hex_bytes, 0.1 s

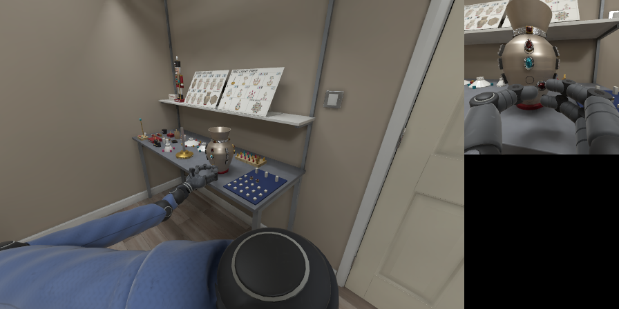R -109 453 898, 56 -17 81, 83 6 -56, 7, tips 0 -18 159, 15 15 161, -15 9 160. Base. Head -72 22. Camera 1284, 0 38 92, 100 0 0

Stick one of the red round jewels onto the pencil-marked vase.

7E37C881080682D7EBFFF800800800800800800800800800800800800800800
